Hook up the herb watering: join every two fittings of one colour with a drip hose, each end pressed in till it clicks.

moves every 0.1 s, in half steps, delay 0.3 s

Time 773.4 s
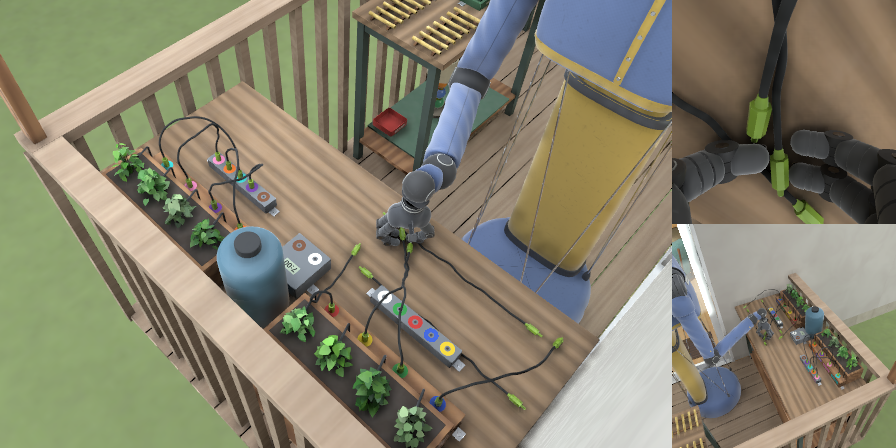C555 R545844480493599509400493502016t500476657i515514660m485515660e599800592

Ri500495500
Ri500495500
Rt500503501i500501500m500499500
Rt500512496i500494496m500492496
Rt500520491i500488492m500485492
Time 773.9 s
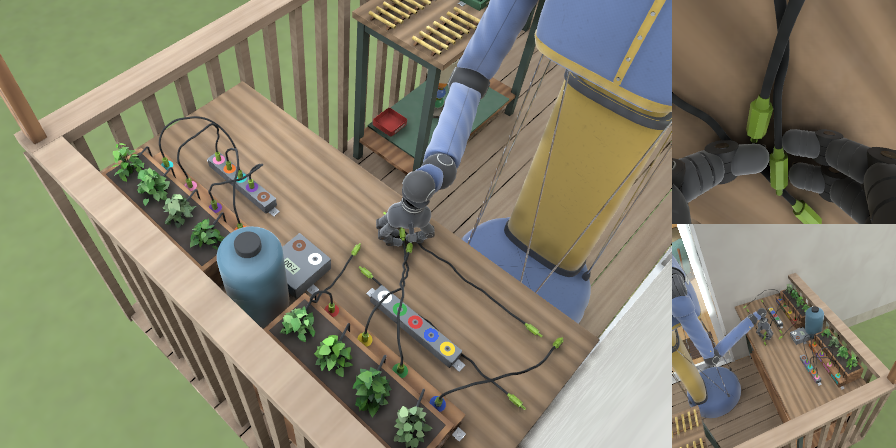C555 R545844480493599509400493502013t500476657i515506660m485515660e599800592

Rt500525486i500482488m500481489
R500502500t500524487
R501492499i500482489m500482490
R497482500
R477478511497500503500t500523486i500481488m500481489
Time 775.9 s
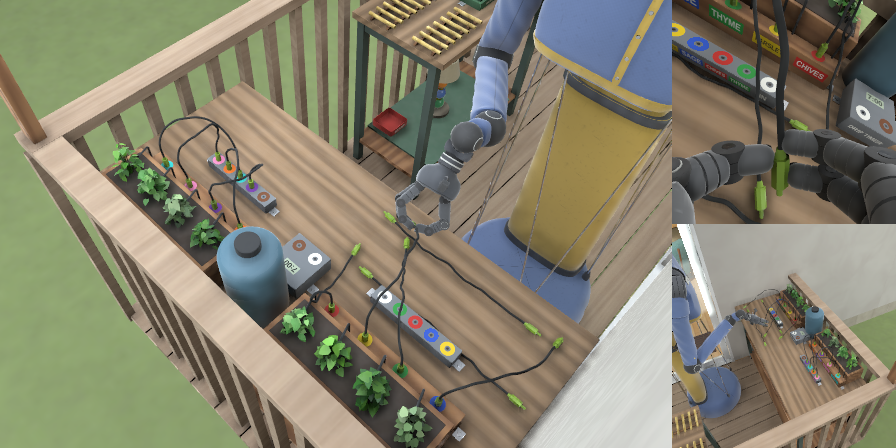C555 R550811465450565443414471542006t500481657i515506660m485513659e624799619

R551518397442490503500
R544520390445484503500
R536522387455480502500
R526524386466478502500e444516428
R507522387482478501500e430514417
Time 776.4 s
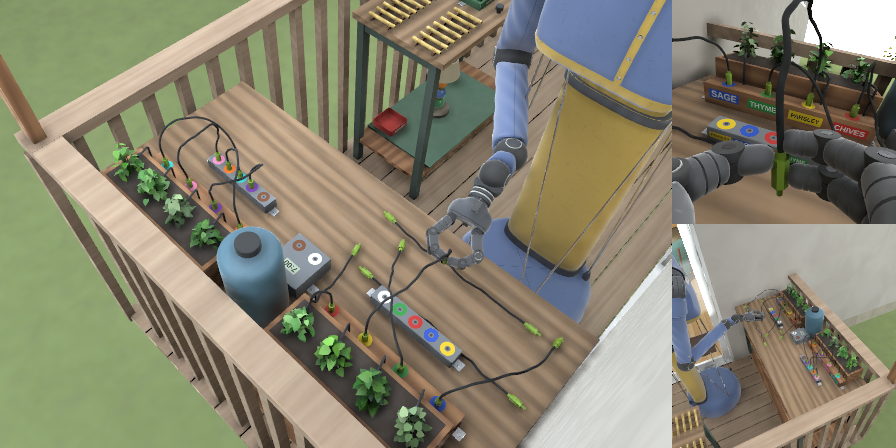C555 R568813437449522417414493551006t500481657i515506660m485513659e634800615

R492522385493478498500e425510411
R482518395499480499500e428504414
R480516413500484500500e439500426
R485510439500488500500e454498447
R493504462501492499500e469498466
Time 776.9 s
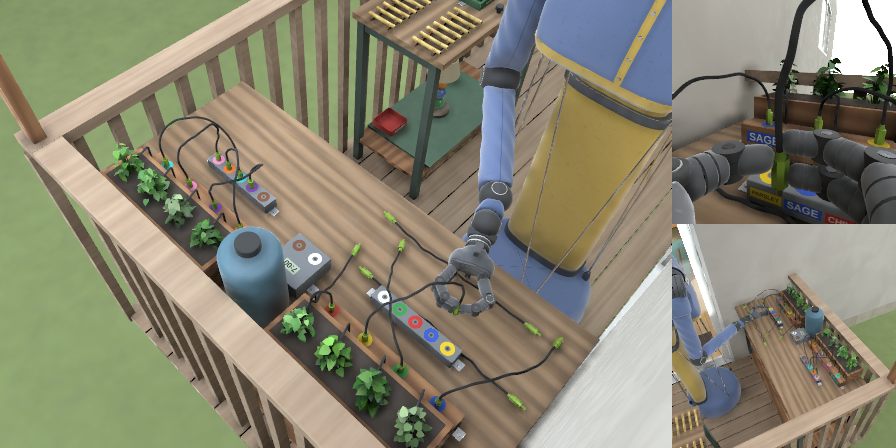C555 R571818409462503407407502538006t500481657i515506660m485513659e622803597

R499498482
hold
hold
hold
R501504501504500499500
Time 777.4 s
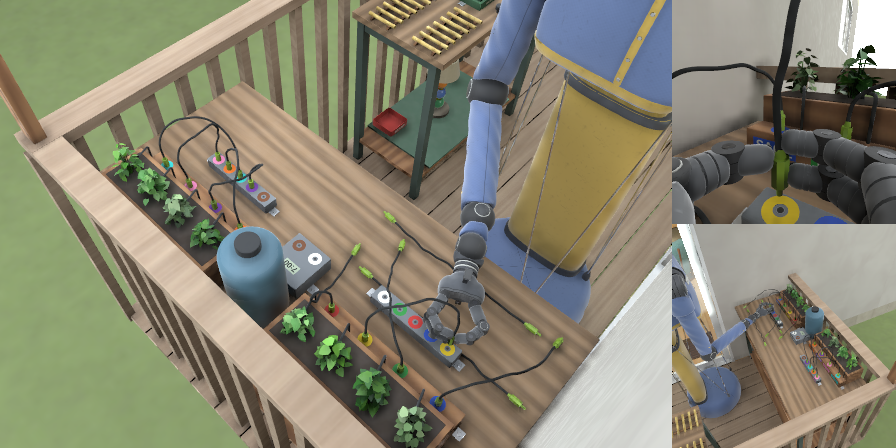C555 R567821395471503404404502529006t500481657i515506660m485513659e612803585

R500510503507500496500
R500512503507500496500
R501512501507500496500
R500510497506500497500
R500506494
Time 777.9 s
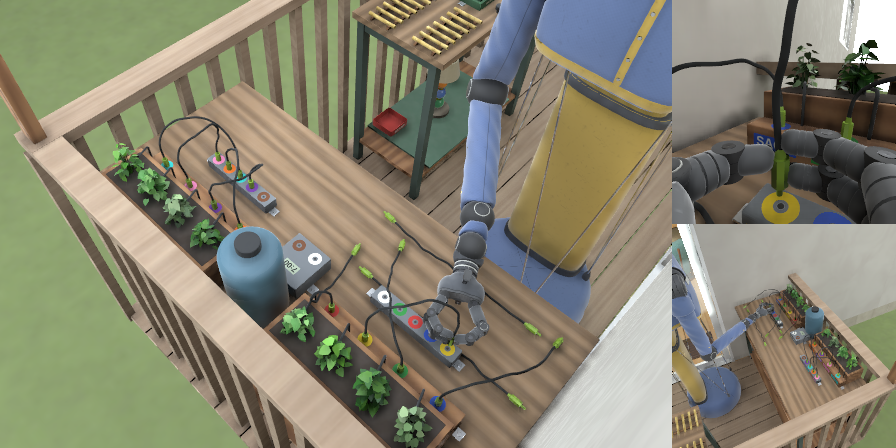C555 R567823395471507405404503529006t500481657i515506660m485513659e612803585

R500504494
R503504494
R503504497
R503506500
hold
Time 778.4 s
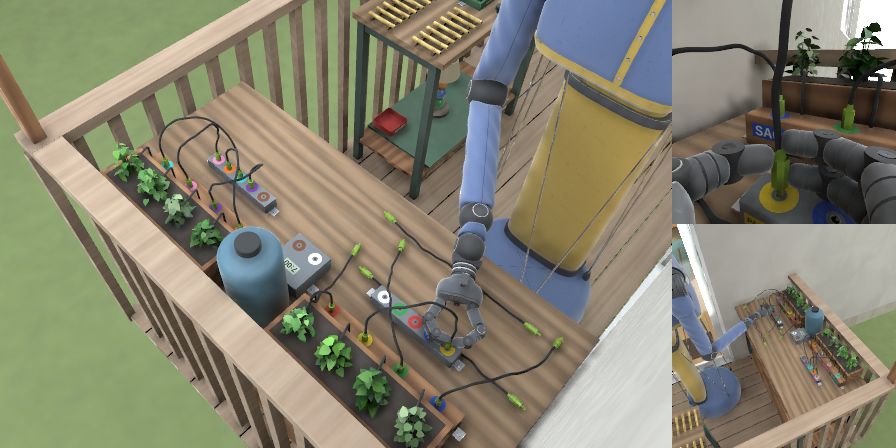C555 R566826394471510405405504529006t500481657i515506660m485513659e612803584

hold
hold
R503510500
R503516500
R504520501
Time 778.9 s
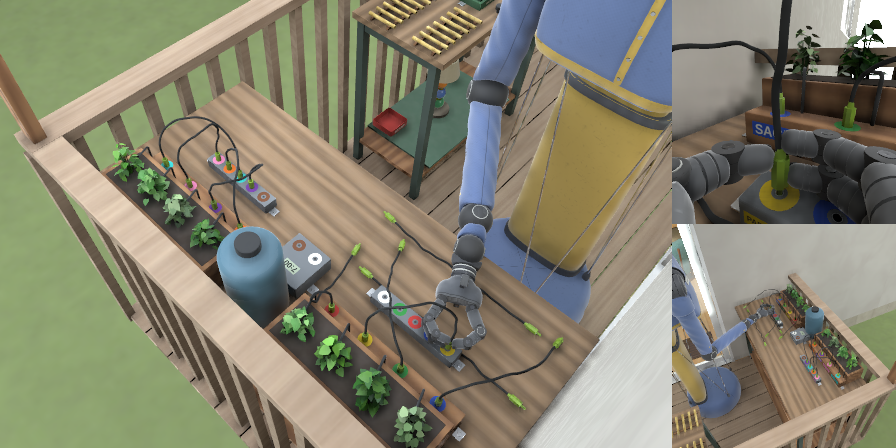C555 R566827394471510405405504529006t500481657i515506660m485513659e612802583

R503522500
R501528501501500501500
R503532503
R504526501501500501500
R504524501501500501500
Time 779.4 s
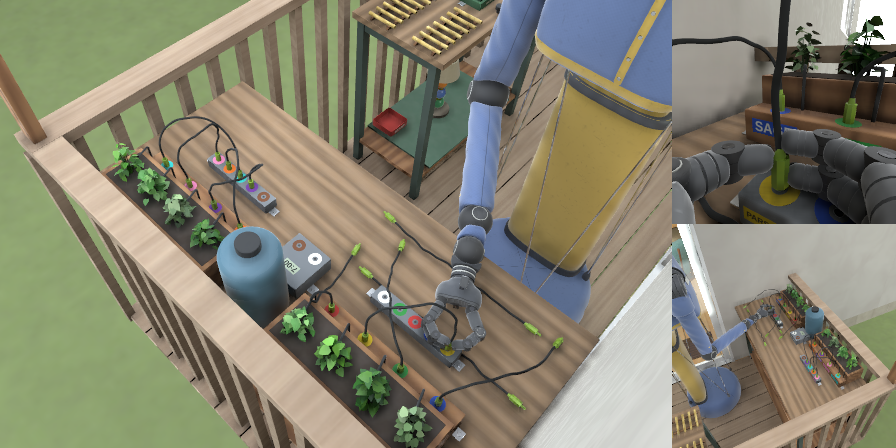C555 R566829393471510405405504529006t500481657i515506660m485513659e612802583

R503514503
R501504501
R503498500e493500504
R503494500e494498503
hold
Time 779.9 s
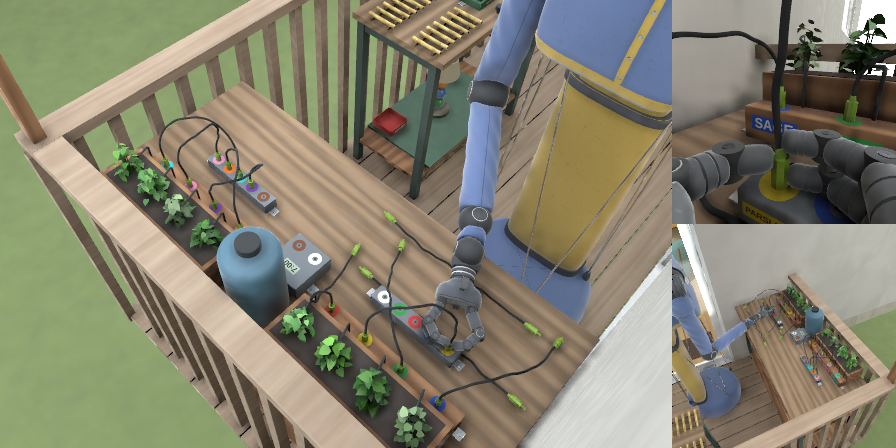C555 R566829394471511405404502529006t500481657i515506660m485513659e612803583

hold
hold
Rt500521488i500483490m500483491
Rt500511494i500496495m500493495
Rt500499500i500511500m500505500
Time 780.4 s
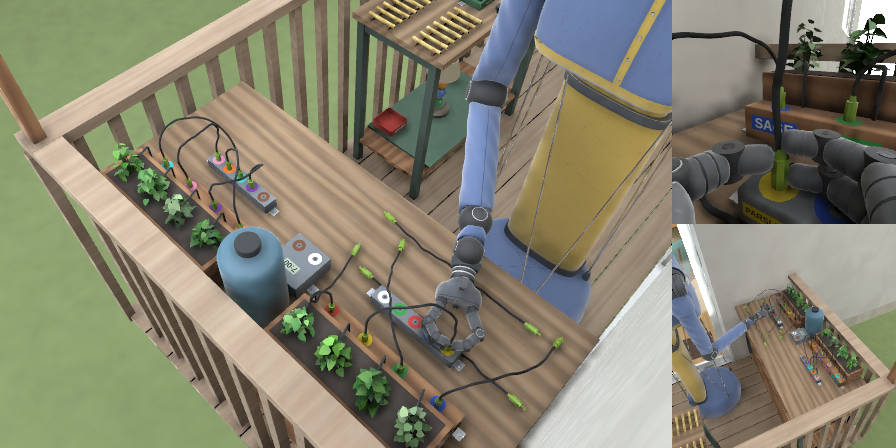C555 R566829394471511405404503529006t500481657i515506660m485513659e611802583

Rt500495502i500516501m500509501
Rt500494502i500516501m500510501
Ri500509501
Rt500499500i500503500m500503500
Rm500499500
R504496507i500499500m500499500
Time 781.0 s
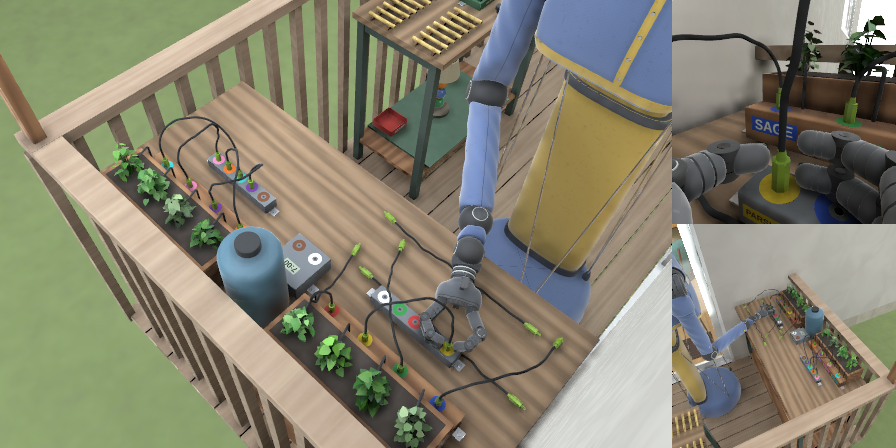C555 R566829394471510405404503529025t500475659i515523660m485523660e611802583

R507492516
R512478533500498500500
R519460554500494500500
R524446574506490494500
R530434588514488486500e469486600
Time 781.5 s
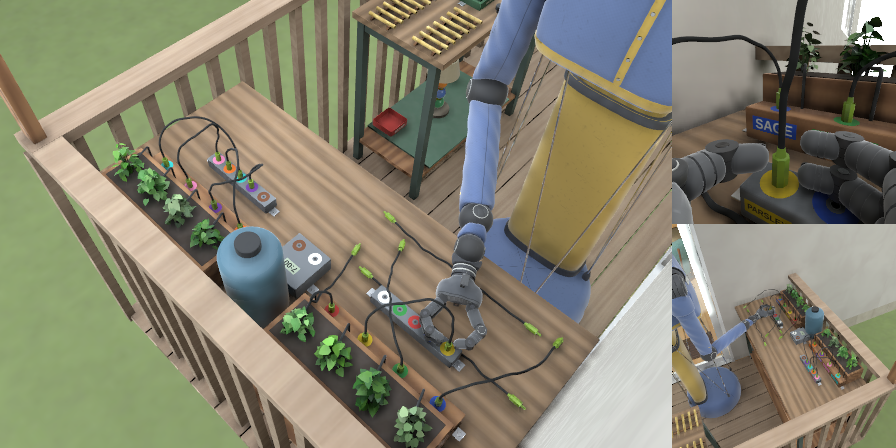C555 R568827397471511405404503529025t500476659i515523660m485523660e612802587

R538430588523486475500
R547436574532486467500
R564454546537490461500
R586474514542496460500
R603492486543504464500e517514428
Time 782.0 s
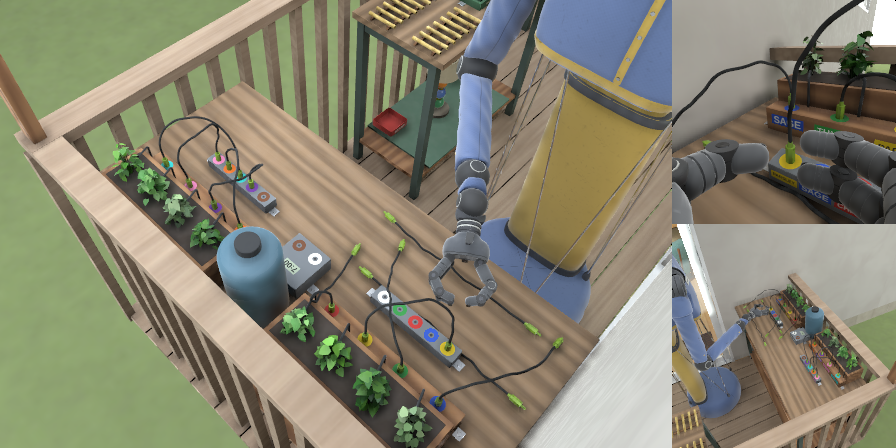C555 R576812419485530406403516521024t500476659i515523660m485523660e605799610

R614502468544512468500e547520399
R619508459544516474500e562520384
R624510455544520479500e541512379
R618510458541520485500e489500377
R604510463537518489500e449488376
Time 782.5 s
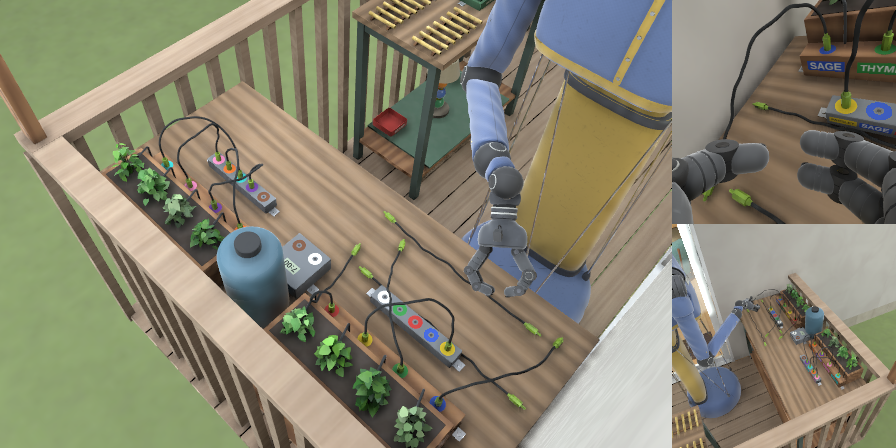C555 R602811417494565424414535536024t500476659i515523660m485523660e613802592

R592512466535518493500e447480371
R587520466542518498500
R583528464549518502500
R558544465547514505500
R533558471541508505500
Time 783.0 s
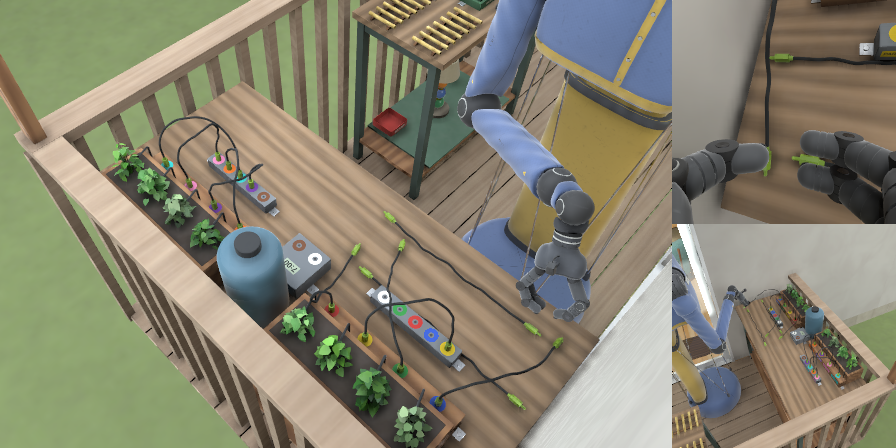C555 R629817408489588454425524562024t500476659i515523660m485523660e601798557

R513554482528504503500
R502536490514502503500
R501518496t500499500
hold
hold
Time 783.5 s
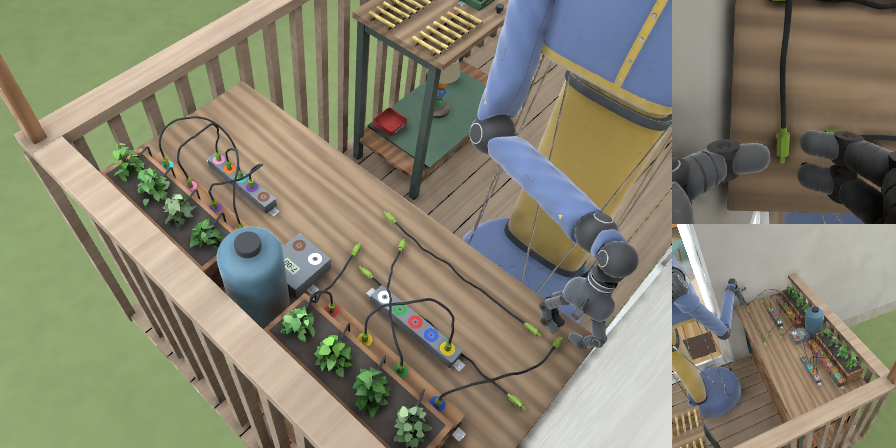C555 R636830403483597483430501572023t500477659i515523660m485523660e607793535

R503510494t500498500
R502522493500498503500
R502532490500496506500
R502534490500496506500
R502530490t500497500
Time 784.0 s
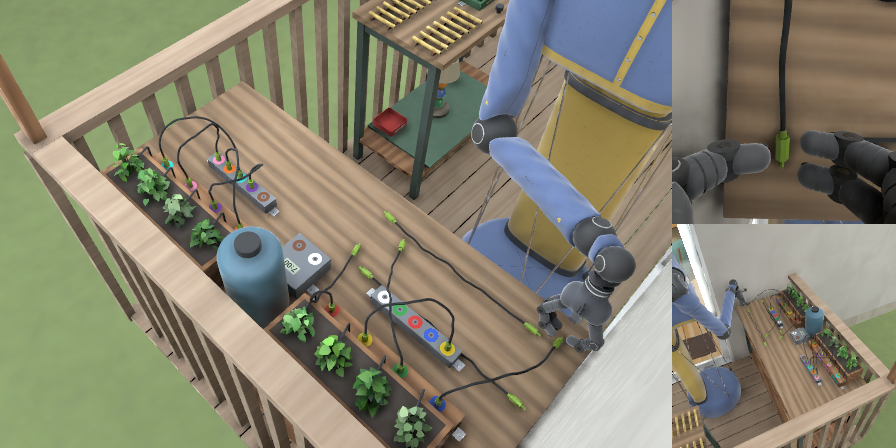C555 R636832402484597483430501572023t500477659i515523660m485523660e608793535

R503524492
R503518492
R503516492
R504512493503500506500
R504508493
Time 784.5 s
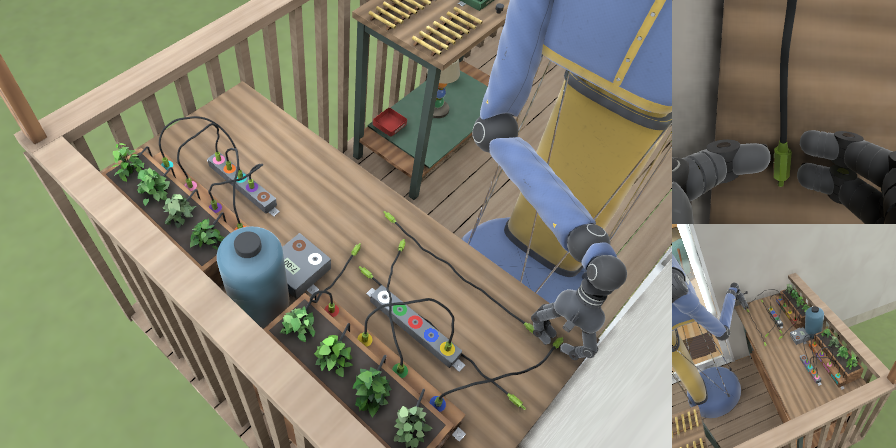C555 R635840401484597481428502570023t500477658i515523660m485523660e610794537

Rt500497501
hold
R506502494t500497501
Rt500497500
Rt500503500i500495500m500496501
Rt500505500
Ri500495500m500496501
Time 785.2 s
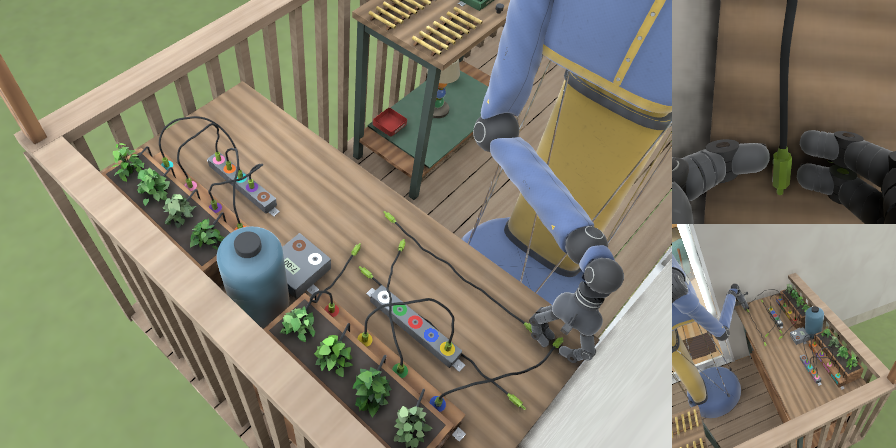C555 R634842400484597480428502569024t500476659i515523660m485522659e610795538

Rt500503500i500495500m500496501
Rt500503500i500495500m500496501
Rt500498500i500495500m500501501
Ri500495500
Ri500494500
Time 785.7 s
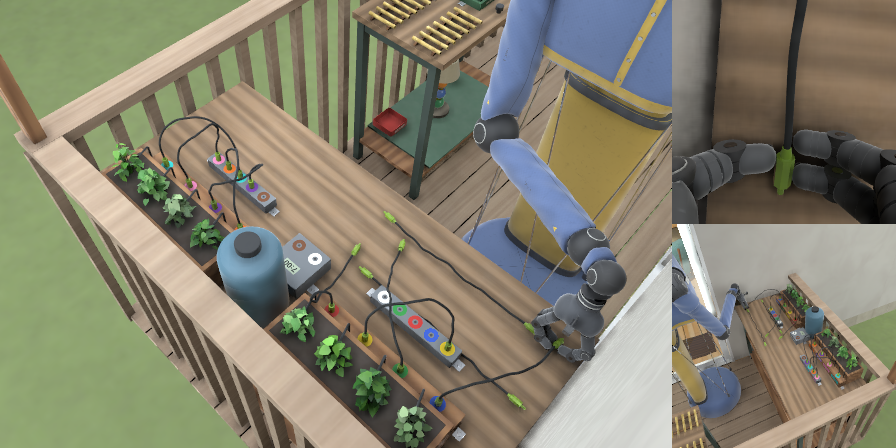C555 R635842400483597481428501570012t500482659i515516660m485517659e609794536

Ri500494499
Rt500501500i500499499m500501502
Rt500510495i500493495m500494498
Rt500519489i500486491m500487495
R503498497t500523484i500480487m500482490
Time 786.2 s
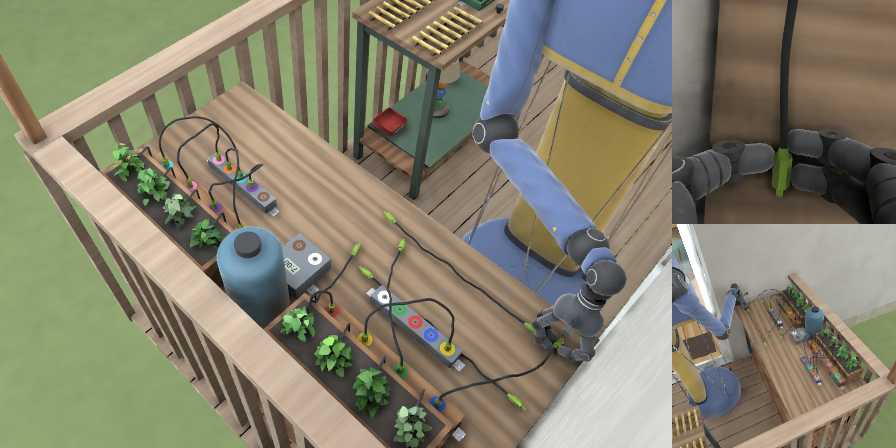C555 R635843400482597482428500570010t500481659i515511661m485516659e609794536

R503490500t500522485i500481488m500482491
R501478499i500481489
R493456496501498501500
R483434494501492501500
R465416495500480500500
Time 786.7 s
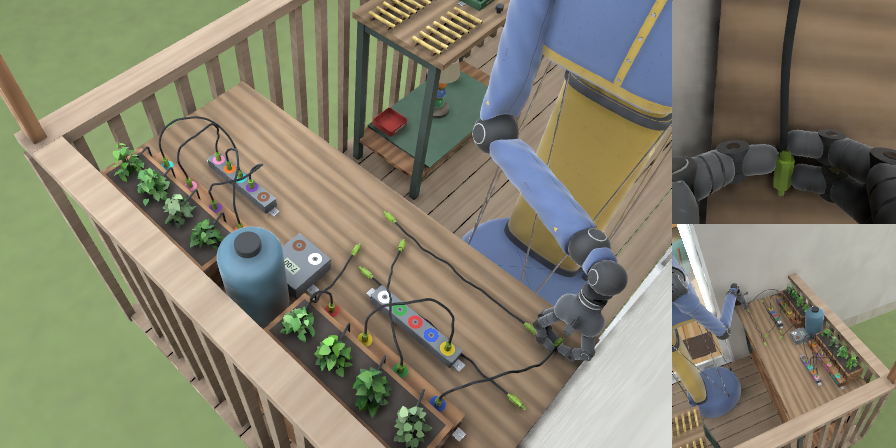C555 R635841400482597482428500570006t500484658i515510659m485515658e608794535

R448410503496468499500
R433432520482464501500
R423460536465466504500
R416480545456468509500
R414488550453470515500e492528661
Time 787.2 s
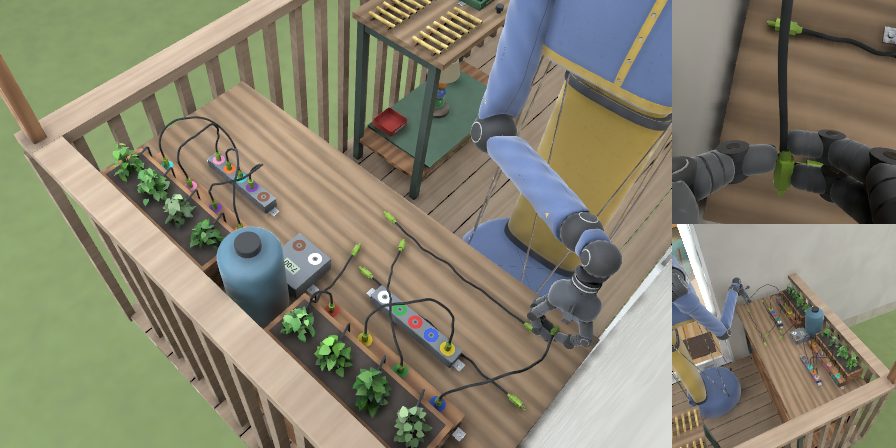C555 R624822400487596474416503553006t500484658i515509659m485515658e608795541

R414492550453472521500e467514661
R416496548453474523500e450500658
R414496547450482523500e462494656
R412496550449490522500e470486652
R410496551447500520500
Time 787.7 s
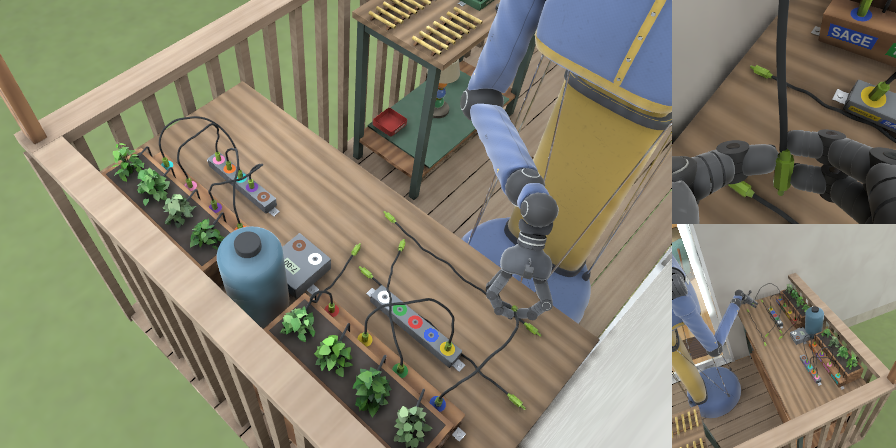C555 R601818412488575435404506526006t500484658i515509659m485515658e603801580

R409496547445508518500
R415500533443512516500
R419504514446514516500
R431510472457514514500e517508480
R440516433472514508500e514518428
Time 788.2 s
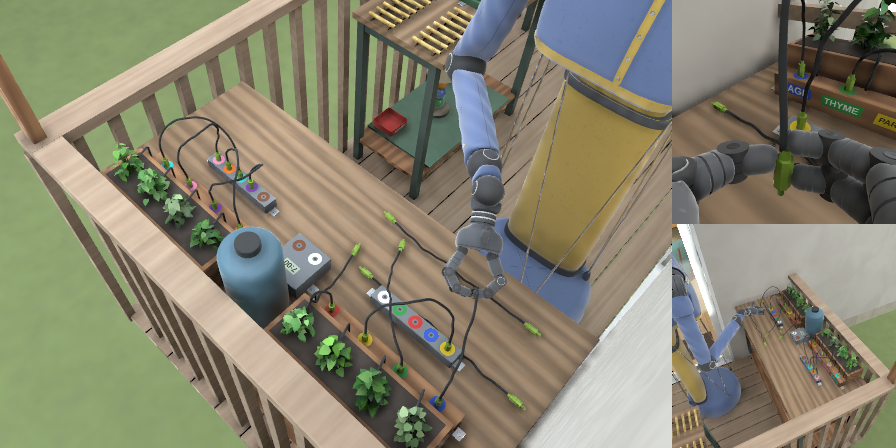C555 R576817422477535409403502525006t500484658i515509659m485515658e599797612

R452518413486512505500e507518407
R466514419
R480508442
R491504467
R497500486
